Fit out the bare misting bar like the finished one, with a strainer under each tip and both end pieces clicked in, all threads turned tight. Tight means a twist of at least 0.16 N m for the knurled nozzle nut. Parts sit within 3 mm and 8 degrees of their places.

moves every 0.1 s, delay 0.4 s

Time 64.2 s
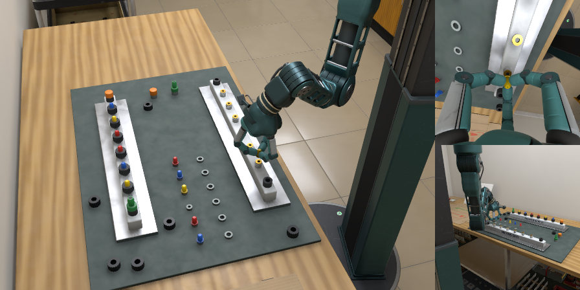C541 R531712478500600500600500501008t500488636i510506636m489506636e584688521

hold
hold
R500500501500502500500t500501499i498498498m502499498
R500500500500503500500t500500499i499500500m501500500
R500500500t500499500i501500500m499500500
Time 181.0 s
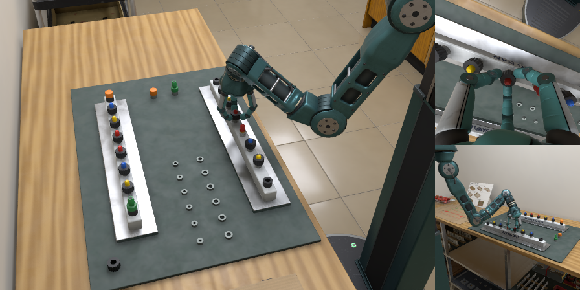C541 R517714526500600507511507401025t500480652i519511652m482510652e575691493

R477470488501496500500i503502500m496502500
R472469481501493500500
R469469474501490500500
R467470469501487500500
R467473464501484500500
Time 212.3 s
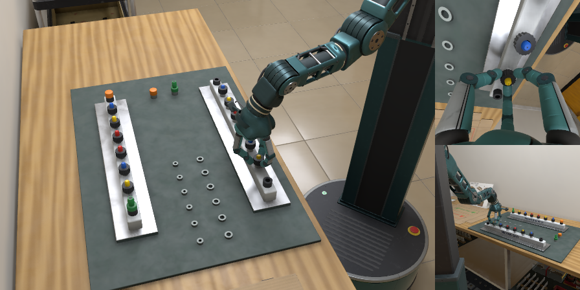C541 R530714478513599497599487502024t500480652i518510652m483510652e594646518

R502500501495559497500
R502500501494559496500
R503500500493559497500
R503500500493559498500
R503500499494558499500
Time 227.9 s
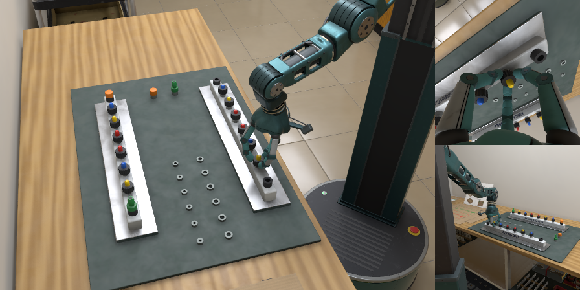C541 R531715478477596482426471440023t500482651i518510652m482510652e584634513

R498500499494559495500
R498500500494560495500
R498500500495559497500
R498500500496559499500
R499500500496560499500
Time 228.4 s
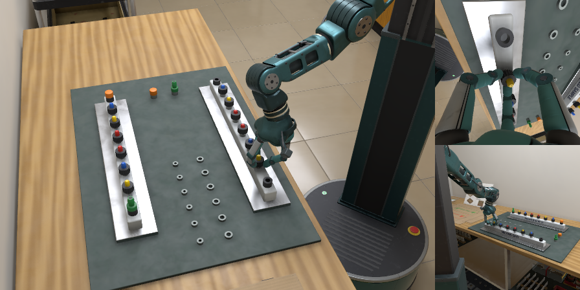C541 R531715478475597506412475540023t500482651i518510653m482510652e583635515

R499500501497560499500
R499500501497559500500
R499500501498556500500i483490489m514492492
R499500501498538500500
R500500500499516501500
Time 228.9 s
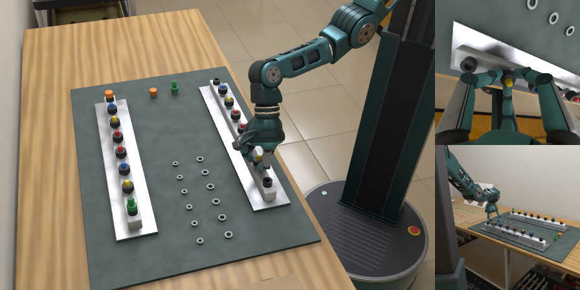C541 R531715478495599515495485599023t500481652i518510653m483510651e588642520

R500499500
hold
Rt500511495i486491492m512493494
R500499500501501501500t500505498i494496497m505497498
R500499500501502501500t500499500i501500500m499500500
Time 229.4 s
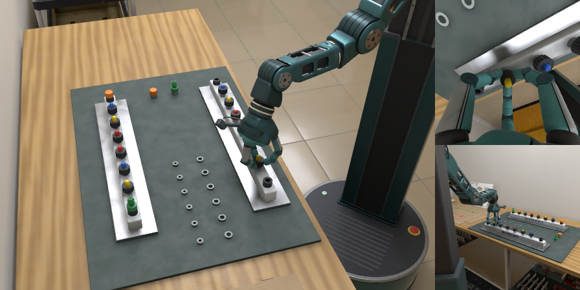C541 R530715478507599509566488575023t500481652i517510652m483510651e593646521

R500499500501498501500t500499500
R500499500501492501500t500498500i501501500m499501500
R501499500502475501500t500498500i501501500m498501500
R501499500503457501500t500497500i502501500m497502500
R501499500503445502500m499501500
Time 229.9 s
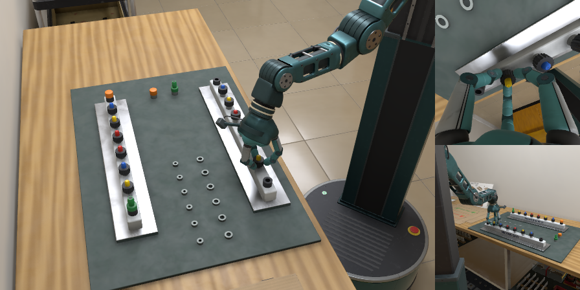C541 R530715478507599509567488573025t500480652i518511652m482510651e593647521

R501498500502441502500
R501499501503440502500t500499500m500500501
R500499501503441502500t500499500m499501501
R501500501504441503500t500499500
R502500501505441504500t500499500i501500500m499501500
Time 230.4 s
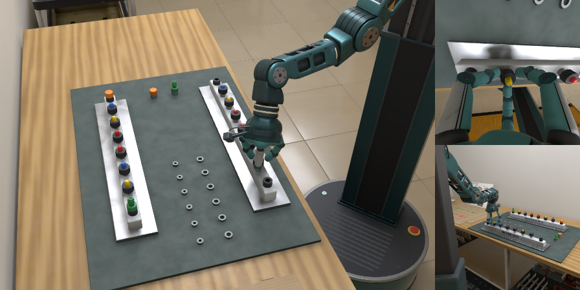C541 R531715478496599515507486599032t500476652i521512652m480512651e591645520

R502500501506441505500
R501499501505441505500
R501499501504440504500
R500500502503440503500
R499500502503440502500m499500500
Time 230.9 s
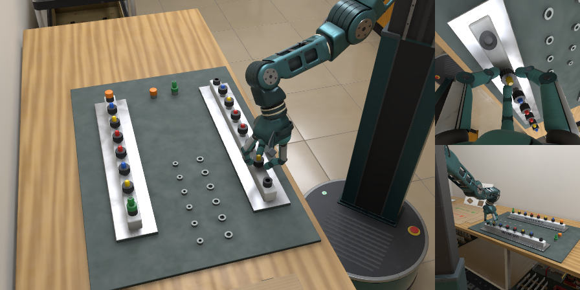C541 R531714478477597507417476551034t500474653i522513652m478512652e584637517

R499500502503441502500
R499500501503441502500
R499501500504441502500
R498500499505440502500
R498500500506441501500
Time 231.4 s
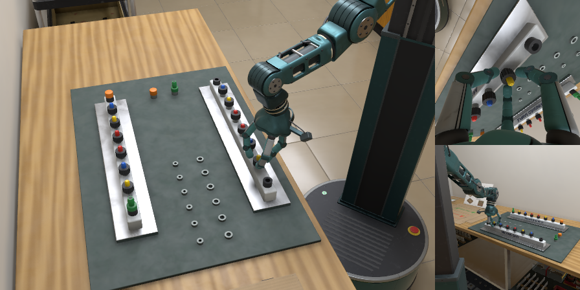C541 R531714479475595484419470449035t500474653i522513652m478513652e584635514

R499501500507441502500
R499501499507441503500
R499502499506458503500
R499501500503482502500
hold
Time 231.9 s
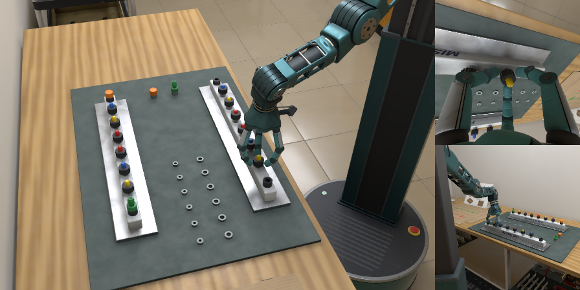C541 R530714479497597475510476404035t500474652i522513652m477513652e585635512

R500500500499500500500
hold
Rt500501500i499500500
R500500500500501500500t500505500i496498500m504498500
R500500500500503500500
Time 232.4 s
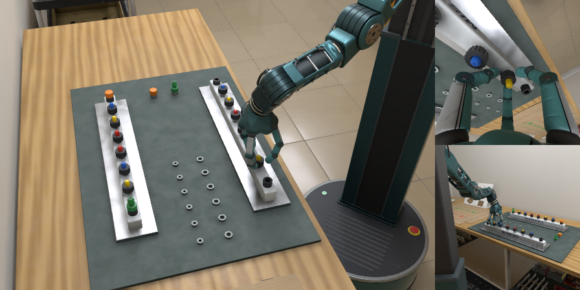C541 R530715479505598483555483418035t500474652i522513652m477513652e589638512

R500500499500504500500t500505500i496498500m504498500
R500500499500504500500t500505500i496498500m501499500
R500500500499505499500t500501499i498499499m502499499
R500500500499508499500t500507497i491495496m509495496
R501500500497523499500t500511494i485491491m515491492
R502500500494543498500i485492492
